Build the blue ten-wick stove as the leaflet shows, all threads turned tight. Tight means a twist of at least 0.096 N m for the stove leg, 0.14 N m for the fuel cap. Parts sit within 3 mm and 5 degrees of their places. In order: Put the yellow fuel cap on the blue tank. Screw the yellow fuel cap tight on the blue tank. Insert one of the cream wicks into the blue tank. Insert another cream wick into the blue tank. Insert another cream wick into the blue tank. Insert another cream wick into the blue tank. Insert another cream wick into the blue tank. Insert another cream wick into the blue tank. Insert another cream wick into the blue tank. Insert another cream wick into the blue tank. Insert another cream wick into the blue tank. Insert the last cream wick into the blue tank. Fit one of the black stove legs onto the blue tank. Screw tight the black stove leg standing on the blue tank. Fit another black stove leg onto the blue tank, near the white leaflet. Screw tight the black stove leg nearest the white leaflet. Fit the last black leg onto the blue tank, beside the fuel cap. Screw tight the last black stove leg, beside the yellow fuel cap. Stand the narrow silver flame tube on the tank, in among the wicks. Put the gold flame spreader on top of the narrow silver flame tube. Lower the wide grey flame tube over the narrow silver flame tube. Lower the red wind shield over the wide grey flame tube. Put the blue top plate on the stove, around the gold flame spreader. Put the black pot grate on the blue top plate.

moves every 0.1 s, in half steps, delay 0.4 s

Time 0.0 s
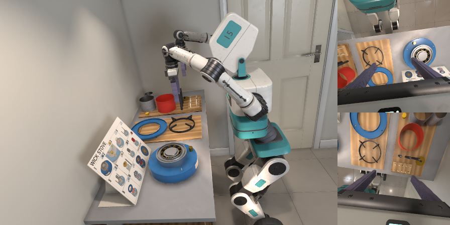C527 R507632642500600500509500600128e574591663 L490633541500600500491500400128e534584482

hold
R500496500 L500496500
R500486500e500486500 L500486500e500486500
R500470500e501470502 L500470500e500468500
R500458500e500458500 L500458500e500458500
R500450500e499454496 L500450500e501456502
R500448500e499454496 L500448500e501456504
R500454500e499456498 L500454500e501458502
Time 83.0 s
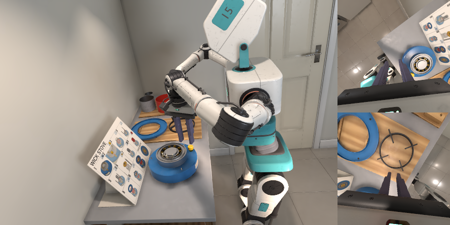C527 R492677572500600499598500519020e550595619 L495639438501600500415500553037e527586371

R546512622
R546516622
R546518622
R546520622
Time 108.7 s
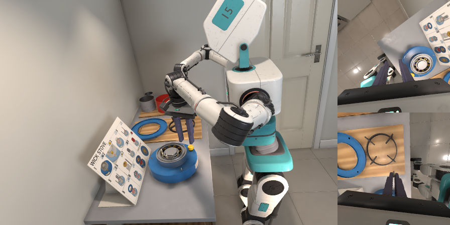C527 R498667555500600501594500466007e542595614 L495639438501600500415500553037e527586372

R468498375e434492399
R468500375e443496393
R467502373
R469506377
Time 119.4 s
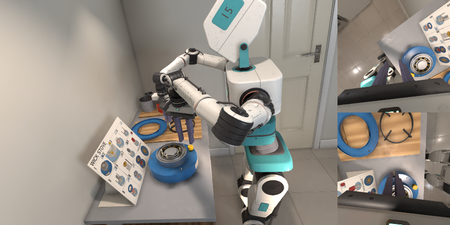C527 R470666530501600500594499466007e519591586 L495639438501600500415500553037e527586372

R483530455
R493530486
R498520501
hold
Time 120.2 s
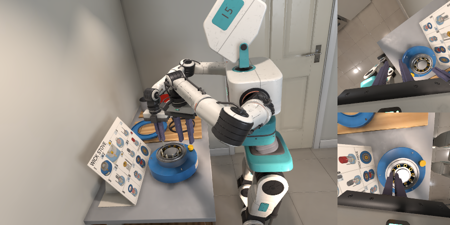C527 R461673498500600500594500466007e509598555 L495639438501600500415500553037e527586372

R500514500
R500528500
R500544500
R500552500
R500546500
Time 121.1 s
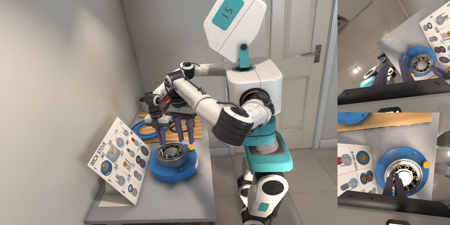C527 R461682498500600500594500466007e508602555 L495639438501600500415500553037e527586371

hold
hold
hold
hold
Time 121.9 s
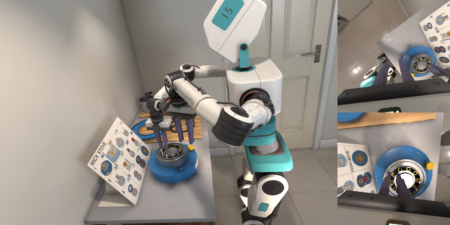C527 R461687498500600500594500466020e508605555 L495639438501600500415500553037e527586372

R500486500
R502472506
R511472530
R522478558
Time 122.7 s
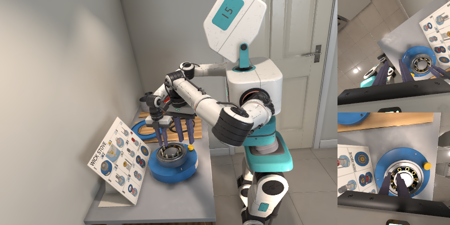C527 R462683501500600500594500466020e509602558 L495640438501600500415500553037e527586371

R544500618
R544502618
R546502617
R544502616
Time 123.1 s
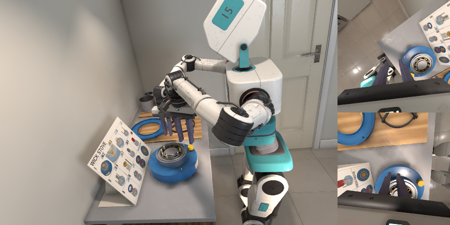C527 R470680522499600500594501466020e515597581 L495639438501600500415500553037e527586371

R544502616e579504573
R544504616e582506565
R544506616e586512559
R546506617e587514551
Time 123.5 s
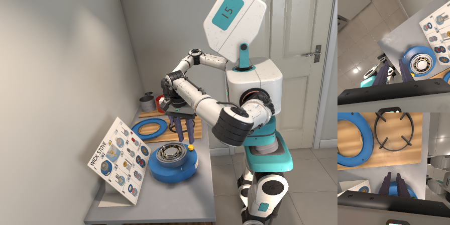C527 R481680551499600499594501466020e533597608 L495639438501600500415500553037e527586371

R544506618
R544506616
R544506616
R544506616
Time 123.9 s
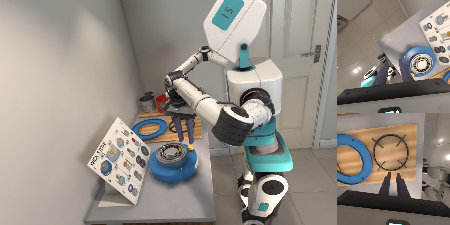C527 R490681577499600499594500467020e553599621 L495640438501600500415500553037e527586371

R544506616
R544508616
R544510616
R544510616
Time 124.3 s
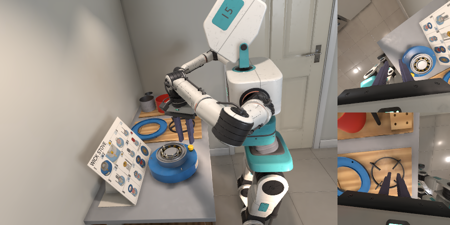C527 R498682599499600499594500467020e567603627 L495639438501600500415500553037e527586371

R544510616
R544512616
R543514614
R542516612
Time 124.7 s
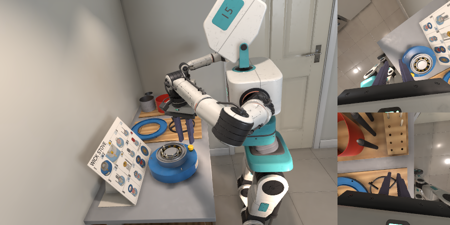C527 R508684628499600499594500466020e585610630 L495639438501600500415500553037e527586371

R536518597
R527520577
R515522546
R507522519
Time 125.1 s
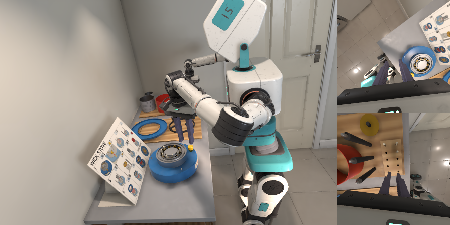C527 R517687650500600499594500466020e589612630 L495639438501600500415500553037e527586371

R500514504
R498506501
hold
hold
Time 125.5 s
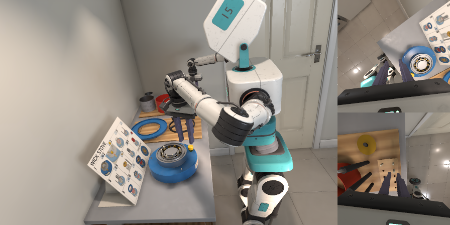C527 R523692668500600499594500466020e587612630 L495639438501600500415500553037e527586371

hold
R500512500
R500526500
R500530500
R500524500500500500486
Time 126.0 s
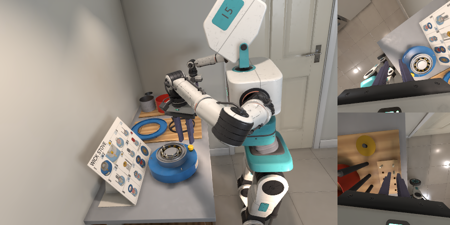C527 R523693668500600500594500466020e587612630 L495639438501600500415500553037e527586372

R500514500
R500508500
hold
hold
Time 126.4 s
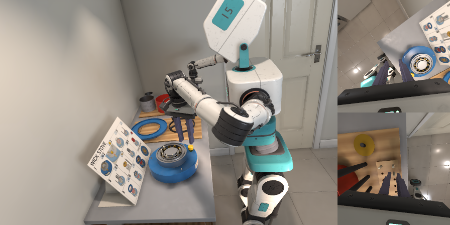C527 R523697668500600500594500467020e586613630 L495639438501600500415500553037e527586372

hold
hold
hold
R500480500
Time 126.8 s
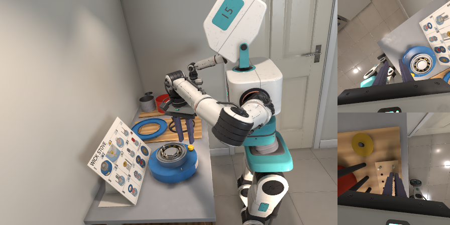C527 R523700668500600500594500466007e585613630 L495639438501600500415500553037e527586372

R499458498
R500430494
R496412484
R489416453
R481434422
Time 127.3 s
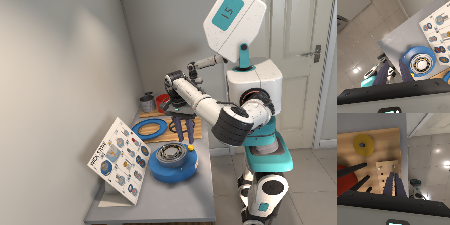C527 R523695668500600500594500466007e586613630 L495639438501600500415500553037e527586372

R474452397
R469466383
R466476376
R467482373
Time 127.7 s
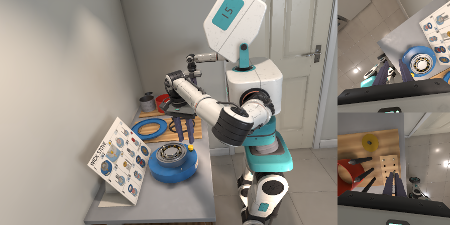C527 R521678658499600500594501467007e591612630 L495639438501600500415500553037e527586372

R467486371
R469490371e459480498
R469492371e448476498
R467492373e438474495
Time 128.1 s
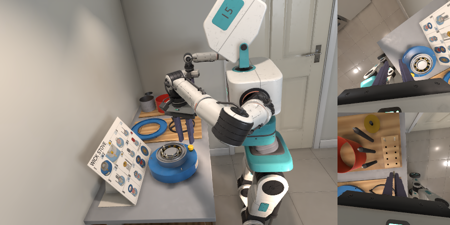C527 R515672635500600501594501466007e591611630 L495639438501600500415500553037e527586372

R467492371e428472491
R467492371
R467494373
R467494373
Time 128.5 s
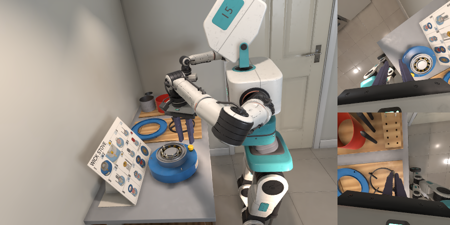C527 R508669604500600501594500466007e578606629 L495640438501600500415501553037e527586372

R467494371
R467496373e401470447
R467496373e404470438
R466496374e407474428
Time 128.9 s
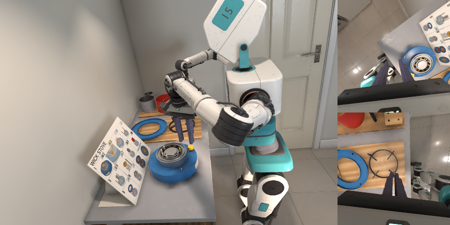C527 R501668576500600501594500466007e559600624 L495639438501600500415500553037e527586372

R467498373
R467498373
R467498373
R467500373
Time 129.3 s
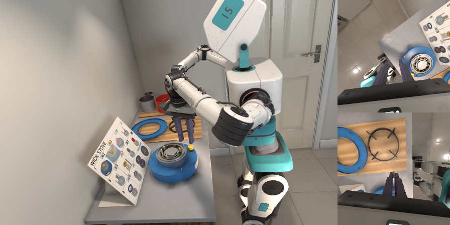C527 R495667552500600501594500466007e542595614 L495639438500600500415500553037e527586372

R466502374e442496391
R467504378e454496389
R471514395
R478522419
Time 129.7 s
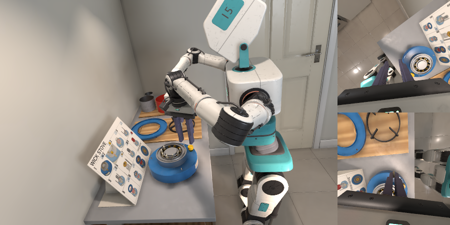C527 R488667524501600501594500466007e523592594 L495639438501600500415500553037e527586372

R485528454
R493530486
R498520501
R499506503
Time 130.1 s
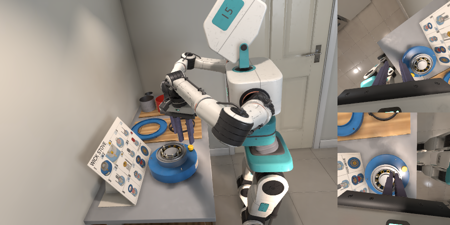C527 R482669498501600501594500466007e511593566 L495640438501600500415500553037e527586372

R498500501
hold
hold
hold
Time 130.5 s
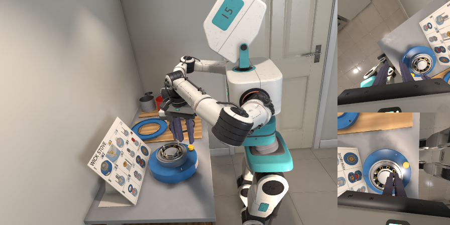C527 R481673496500600500594500466007e511596564 L495639438501600500415500553037e527586372

R500514500
R500528500
R500544500
R500552500
R500546500
R500534500500500500513
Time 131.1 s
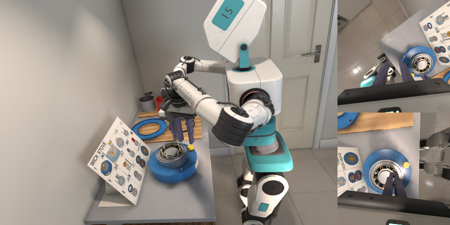C527 R481675496500600500594500466007e510596564 L495639438501600500415500553037e527586372

R499518498
R500508500
hold
hold
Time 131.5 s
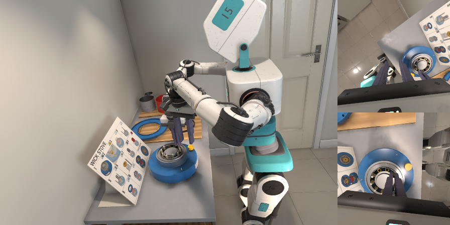C527 R481685496500600500594500466007e509602563 L495639438501600500415500553037e527586372

hold
hold
hold
hold
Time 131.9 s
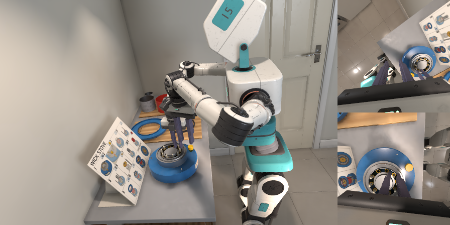C527 R481687496500600500594500467020e509603563 L495639438501600500415500553037e527586372

hold
hold
hold
R500484500
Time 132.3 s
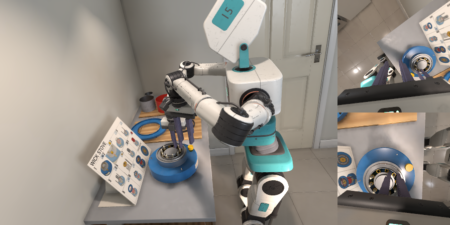C527 R481687496500600500594500467020e509603563 L495639438501600500415500553037e527586372

R502466506
R506460534
R513462568
R518470598
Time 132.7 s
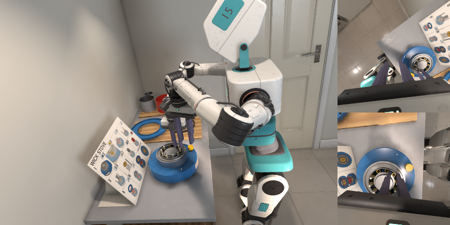C527 R481687496500600500594500466020e509603563 L495639438501600500415500553037e527586372

R520482616
R522490622
R523496624e559492600
R522498626
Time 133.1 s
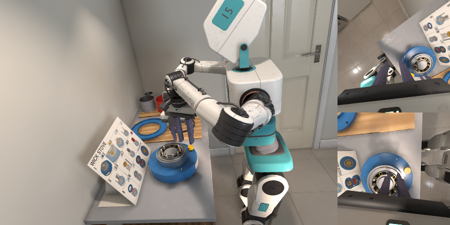C527 R482679503500600500594500466020e512598571 L495640438501600500415500553037e527586371

R521500625
R523504624
R523504624
R523504624
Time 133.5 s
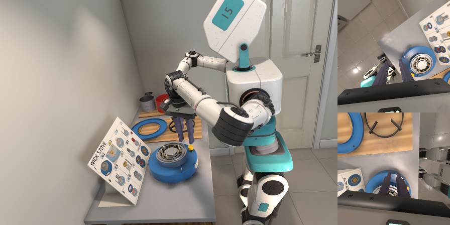C527 R487676529500600499594500467020e522596595 L495639438501600500415500553037e527586371

R521504625e587510555
R521506625
R523508624
R523508624
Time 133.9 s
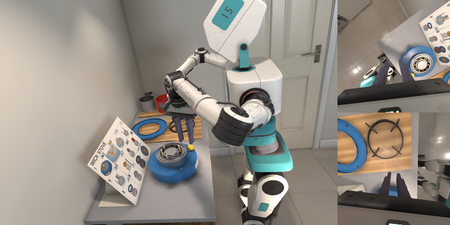C527 R491677556500600499594500467020e540599614 L495640438501600500415500553037e527586371

R521508625
R520510623
R522510622
R521512625e548510508
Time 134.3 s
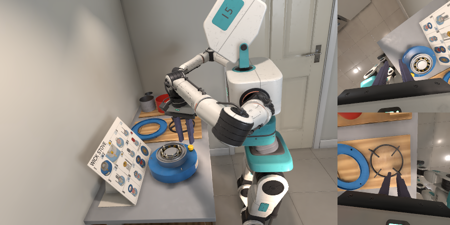C527 R497678587500600499594500467020e563604626 L495639438501600500415500553037e527586371

R521512625e538508505
R520512623e529506502
R522514622
R520514623
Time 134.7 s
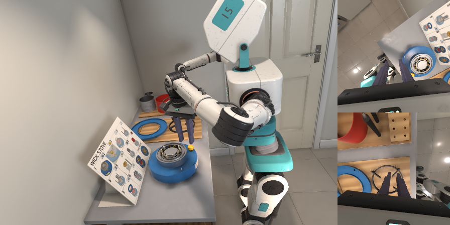C527 R501680614500600499594500466020e576608629 L495639438501600500415500553037e527586371

R520518623
R520520623
R519520619
R516522605
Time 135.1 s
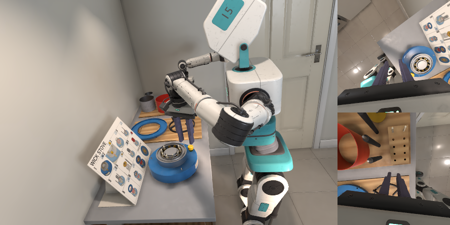C527 R505683638500600499594500466020e579609630 L495640438501600500415500553037e527586371

R512524583
R506524549
R500524522
R498516505
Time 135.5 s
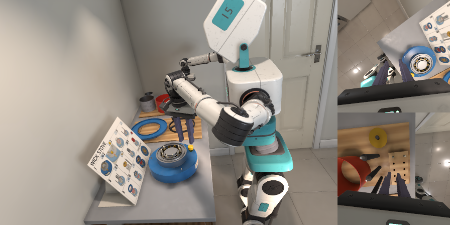C527 R510687665500600499594499466020e575610629 L495639438500600500415500553037e527586371

hold
hold
hold
hold
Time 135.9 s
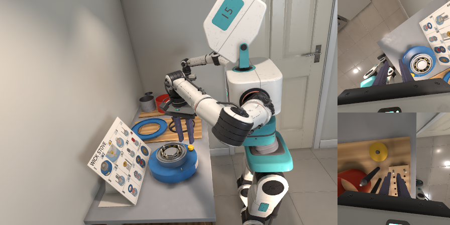C527 R512692677500600499594500466020e567612628 L495639438500600500415500553037e527586372

R498514501
R498526501
R500528500
R501524502500500500486
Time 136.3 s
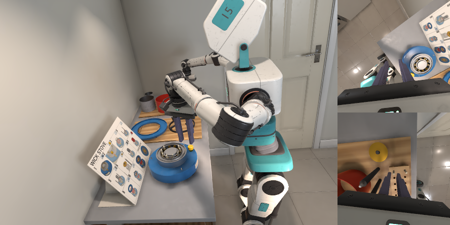C527 R512693677500600500594500466020e567613628 L495639438501600500415500553037e527586372

R500516500
R500508500
hold
hold
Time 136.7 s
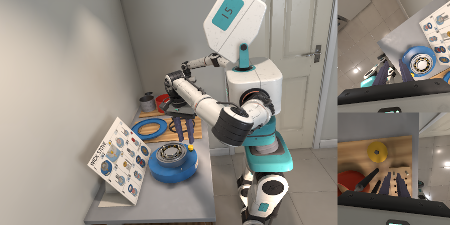C527 R512698677500600500594500467020e565615627 L495639438501600500415500553037e527586372

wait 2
R500482500
R499458498e512478504
R497428493e518466504 Le501496502
R496410482
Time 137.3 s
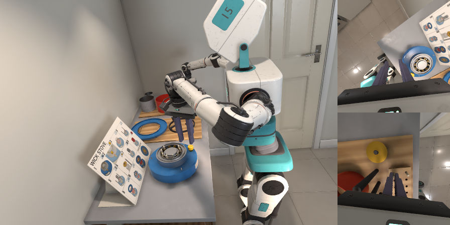C527 R512699677500600500594500467007e565615627 L495639438501600500415500553037e527586372

R488416451
R480434418
R473452393
R468466380
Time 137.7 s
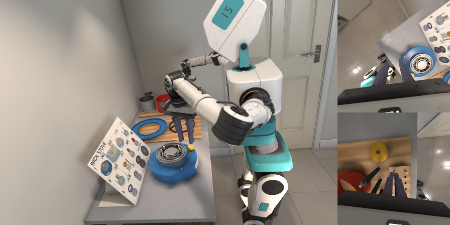C527 R511688676500600500594500467007e569609628 L495640438501600500415501553037e527585372

R467478373
R467484373
R467486371e486488497
R466488370e474480495
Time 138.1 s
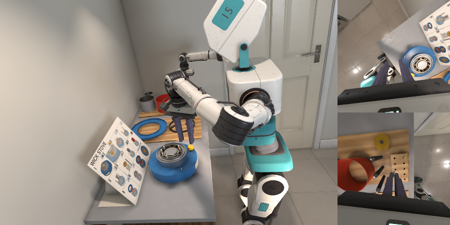C527 R507675661500600501594500467007e576607629 L495639438501600500415500553037e527585372

R466490370
R466492370
R466494370
R466494370
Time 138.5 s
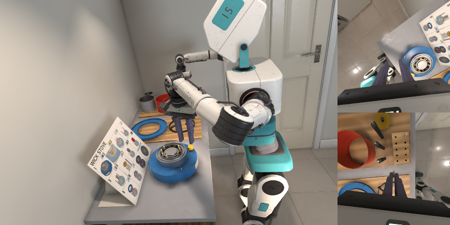C527 R501671633500600501594500467007e576606629 L495639438501600500415500553037e527585372

R467494371498500501500e430476473
R465494372e425470464
R465494372e419472456
R467494371
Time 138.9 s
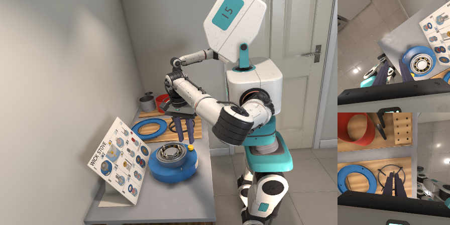C527 R494669605500600501594500467007e565602627 L495639438501600500415500553037e527585372

R467496373
R467496373
R467496371e422484422
R467498371e427484414
